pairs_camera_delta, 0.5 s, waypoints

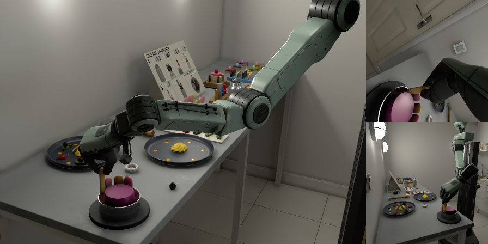R -223 127 1141, -2 68 73, -97 -19 15, 0, tips 20 42 149, 22 67 151, 8 53 78, -13 50 70. Base. Camera 672, 3 -93 -36

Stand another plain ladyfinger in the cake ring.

position x=-2 y=+35 z=+14 rotation rx=+0.0 ry=+0.0 rz=+0.0 thumb thumb_x=+1 thumb_y=+8 thumb_z=-2 index index_x=+1 index_y=-8 index_z=-2 middle middle_x=+0 middle_y=+0 middle_z=+0 ring ring_x=+0 ring_y=+0 ring_z=+1 | base forward=+0 left=+0 turn_left=+0.0
